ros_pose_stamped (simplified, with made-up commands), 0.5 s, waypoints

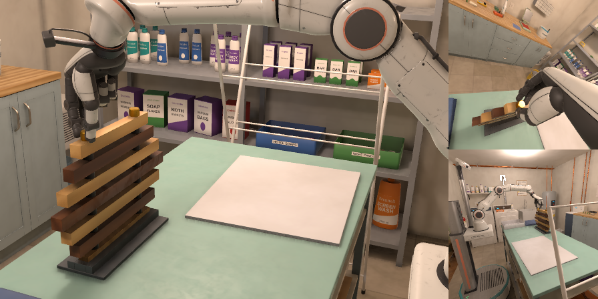R 843 30 311, 1 2 -100, 77 -63 -1, 15, tips 20 47 177, 35 82 178, 8 84 177, -15 60 80, -31 59 72. Base. Camera 220 930 664, 32 -88 -34, -94 -35 2
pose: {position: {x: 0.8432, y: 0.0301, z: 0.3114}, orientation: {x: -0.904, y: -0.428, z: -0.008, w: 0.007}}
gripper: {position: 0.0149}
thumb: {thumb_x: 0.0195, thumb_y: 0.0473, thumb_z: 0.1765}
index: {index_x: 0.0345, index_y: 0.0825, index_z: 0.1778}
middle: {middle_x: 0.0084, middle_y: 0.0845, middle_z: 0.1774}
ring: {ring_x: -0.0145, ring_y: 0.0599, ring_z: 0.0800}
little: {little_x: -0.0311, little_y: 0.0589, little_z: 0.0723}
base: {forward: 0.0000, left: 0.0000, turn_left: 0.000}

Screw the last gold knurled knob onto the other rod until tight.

pose: {position: {x: 0.8430, y: 0.0309, z: 0.3121}, orientation: {x: -0.952, y: -0.306, z: -0.003, w: 0.002}}
gripper: {position: 0.0000}
thumb: {thumb_x: 0.0225, thumb_y: 0.0559, thumb_z: 0.1739}
index: {index_x: 0.0330, index_y: 0.0773, index_z: 0.1760}
middle: {middle_x: 0.0083, middle_y: 0.0806, middle_z: 0.1758}
ring: {ring_x: -0.0145, ring_y: 0.0618, ring_z: 0.0791}
little: {little_x: -0.0303, little_y: 0.0586, little_z: 0.0725}
